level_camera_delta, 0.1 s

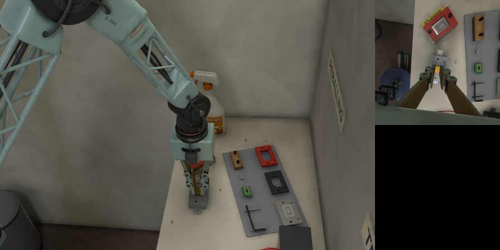R -55 1009 813, 0 100 0, 99 0 -13, 15. Camera 1059, -6 67 74, 100 9 0

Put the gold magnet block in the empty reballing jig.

R500503500500500500498
